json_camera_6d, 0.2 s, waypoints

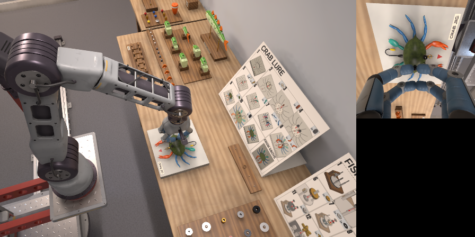R -13 63 1008, -6 45 89, -93 29 -21, 4, tips 18 -10 131, 18 10 131, -18 6 130, -18 -6 130. Camera 929, 1 -58 -82
{"arm": {"position": [-0.013, 0.063, 1.008], "rotation": [0.356, 0.846, -0.398, -0.932, 0.292, -0.212], "gripper": 0.004, "thumb": [0.018, -0.010, 0.131], "index": [0.018, 0.010, 0.131], "middle": [-0.018, 0.006, 0.130], "ring": [-0.018, -0.006, 0.130]}}

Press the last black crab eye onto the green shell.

{"arm": {"position": [-0.032, 0.065, 1.013], "rotation": [0.304, 0.861, -0.408, -0.951, 0.248, -0.186], "gripper": 0.000, "thumb": [0.018, -0.006, 0.129], "index": [0.018, 0.003, 0.128], "middle": [-0.018, 0.004, 0.128], "ring": [-0.018, -0.003, 0.128]}}
